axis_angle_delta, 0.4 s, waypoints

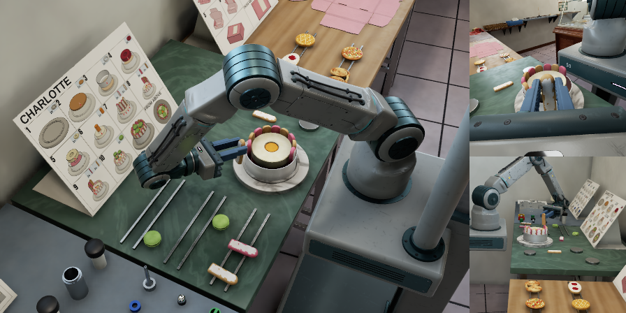R 385 85 133, -61 -78 -16, -79 62 0, 22. Base. Camera 40 898 1065, 27 -62 -74, -92 -39 -1

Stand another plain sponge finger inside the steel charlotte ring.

position: -2.5 -2.2 0.6; rotation: -0.94 -0.32 -0.09 17.3; gripper: 2.1
base: 0.0 0.0 0.0
